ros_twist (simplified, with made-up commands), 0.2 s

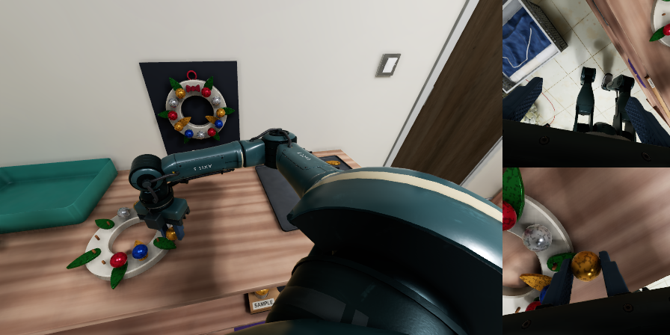R 445 -163 70, 0 0 -100, -87 -49 0, 35. L 362 206 347, 0 0 -100, 0 -100 0, 110. Base. Head -50 35. Camera 86 -68 504, 53 -63 -57, -77 -64 0

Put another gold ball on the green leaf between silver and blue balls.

right_twist: {linear: {x: 0.105, y: 0.104, z: 0.068}, angular: {x: 0.00, y: 0.00, z: 0.00}}
right_gripper: {position: 0.026}
left_twist: {linear: {x: 0.000, y: 0.000, z: 0.000}, angular: {x: 0.00, y: 0.00, z: 0.00}}
left_gripper: {position: 0.110}
cmd_vel: {linear: {x: 0.000, y: 0.000}, angular: {z: 0.00}}
head: {pan: 0.00, tilt: 0.00}
